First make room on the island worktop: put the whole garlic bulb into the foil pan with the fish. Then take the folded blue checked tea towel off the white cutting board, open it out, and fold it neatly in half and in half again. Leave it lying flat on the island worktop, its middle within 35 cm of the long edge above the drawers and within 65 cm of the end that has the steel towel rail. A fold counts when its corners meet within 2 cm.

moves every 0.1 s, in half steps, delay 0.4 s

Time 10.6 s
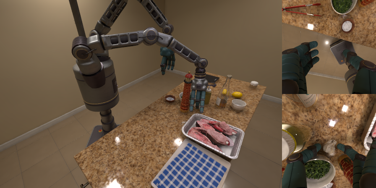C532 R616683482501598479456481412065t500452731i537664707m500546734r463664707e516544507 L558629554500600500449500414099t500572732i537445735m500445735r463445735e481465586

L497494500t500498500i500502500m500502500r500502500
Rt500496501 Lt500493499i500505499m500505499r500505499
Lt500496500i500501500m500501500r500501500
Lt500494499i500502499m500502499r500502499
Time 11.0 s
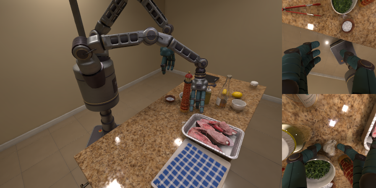C532 R616683482501598479456482412065t500452732i537664707m500546734r463664707e516544507 L558629554500600500449500414079t500559732i537451735m500451735r463451735e481465586

R493502499499498502500t500504500m500495500 L498498499t500498500i500498500m500498500r500498500
R490504500497496503500t500510500m500489500
R489504501t500511500m500488500
R488502498497498500500t500511500m500488500
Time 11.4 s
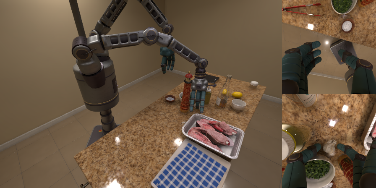C532 R616683482501598479456482412066t500452732i537664707m500546734r463664707e516544507 L558629554500600500449500414070t500552732i537454734m500454734r463454734e481465586

Rm500496500
Rt500501499i500499501m500496498r500499501
Rt500504498i500494505m500491496r500494505
R494502498t500507497i500488510m500486495r500488510
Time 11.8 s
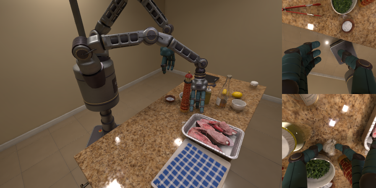C532 R616683482501598479458481411051t500459732i537664707m500537734r463664707e516544507 L558629554500600500449500414070t500551731i537453734m500453734r463453734e481465586

Ri500489509m500488497r500489509
Ri500490508m500488497r500490508
Ri500490507r500490507
Ri500489507r500489507
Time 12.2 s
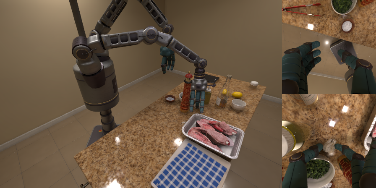C532 R615683482502598479458481411047t500460731i537660710m500535734r463661710e516543508 L558629554500600500449500414070t500551732i537453734m500453734r463453734e481465586

Ri500489507r500489507
R495494496500498503500i500489507r500489507
R498484490505496504500i500489506r500489506
R502470481510494503500
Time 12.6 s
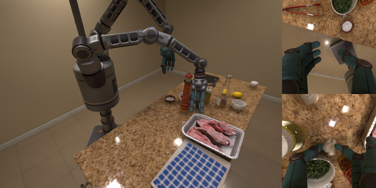C532 R615683482502598479458481411046t500461731i537647720m500535734r463647720e516543508 L558629554500600500449500414070t500551732i537453734m500453734r463453734e481465586

R503454471515494504500
R497446456513496506500i500495502r500495502 L496496499
R491444444509498505500
R486444435506502505500i500495502r500495502
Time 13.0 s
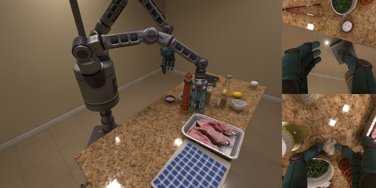C532 R615682481500598481461482410046t500461731i537633729m500535734r463633729e516543506 L558629554500600500449500414070t500551732i537453734m500453734r463453734e481465586

R484444431503504505500
R479446427501504506500
R479448427499504504500
R474452427499506504500 L497496503
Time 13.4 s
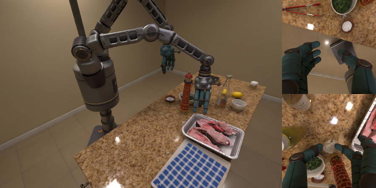C532 R615672471498599488464488408046t500461731i537628731m500535734r463628731e516536496 L558629554500600500449500414070t500551732i537453734m500453734r463453734e481465586

R468460425498510506500
R458472428497514507500
R450486429495518506500
R443498434492520507500
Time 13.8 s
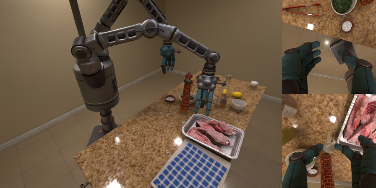C532 R611661455495599489461488409046t500461731i537625732m500535734r463626732e515529486 L558629554500600500449500414070t500551732i537453734m500453734r463453734e481465586

R437510441491522505500
R436516449491524505500
R440516454491522505500
R450514463491518505500
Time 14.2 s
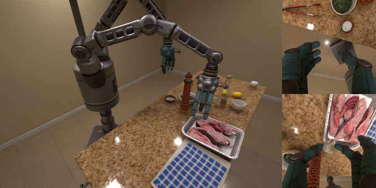C532 R602657440490599488451485414046t500461731i537625732m500535734r463626732e514523480 L558629554500600500449500414070t500551732i537453734m500453734r463453734e481465586

R466508475492512504500
R480502489496506502500
R491496498
hold
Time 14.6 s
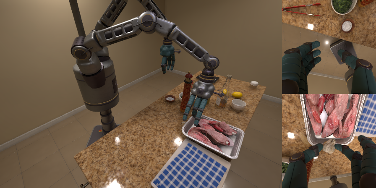C532 R589661428485598485438479424046t500461731i537625732m500535734r463626732e512519478 L558629554500600500449500414070t500551732i537453734m500453734r463453734e481465586

hold
R496496502499500502500
hold
hold
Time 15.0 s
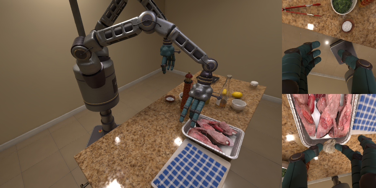C532 R586662425483597484435477427046t500461731i537625732m500535734r463626732e512519478 L558629554500600500449500414070t500551732i537453734m500453734r463453734e481465586

R500506500498494499500
R501518496497488500500
R501536493499480502500
R503546487499474502500
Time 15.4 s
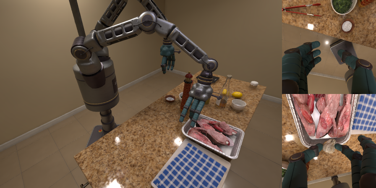C532 R586662425482597483435476428046t500461731i537625732m500535734r463626732e512519478 L558629554500600500449500414070t500551732i537453734m500453734r463453734e481465586

R502544488499480502500
R501536496498488499500 L497496500
R500528500
R497522503
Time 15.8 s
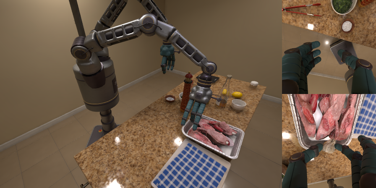C532 R587669424483597481444475421046t500461731i537625732m500535734r463626732e513522478 L558629554500600500449500414070t500551732i537453734m500453734r463453734e481465586

R496518502
R497516500
R496512502
hold
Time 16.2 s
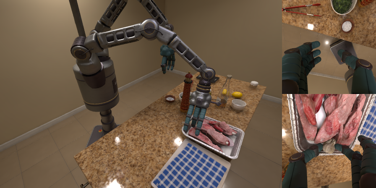C532 R587677422484596479451474417046t500461731i537625732m500535734r463626732e515529477 L558629554500600500449500414070t500551732i537453734m500453734r463453734e481465586

hold
hold
R496504502497500503500
R495508503495500506500
